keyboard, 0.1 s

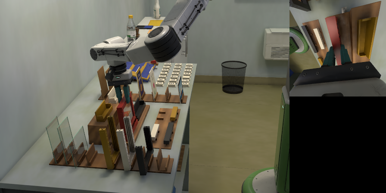R -101 618 1541, 13 99 -2, -98 13 17, 21. Base. Camera 778, -1 37 93, 100 3 0

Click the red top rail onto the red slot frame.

> x21
